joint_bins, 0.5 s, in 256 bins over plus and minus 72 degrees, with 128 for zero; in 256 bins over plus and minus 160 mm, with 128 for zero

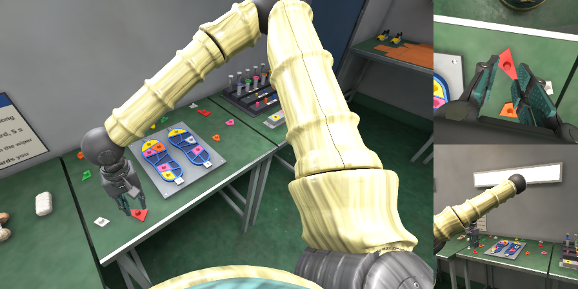R joints 119 28 56 127 -78 -61 -88, 537 -20 926, -1 -1 -100, 7 100 -1, 31. Torso joints 628. Base. Camera 120 -45 1481, 61 -39 -69, -54 -84 0

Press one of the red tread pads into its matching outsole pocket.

128 128 128 128 127 129 129 78 128 128 128 128
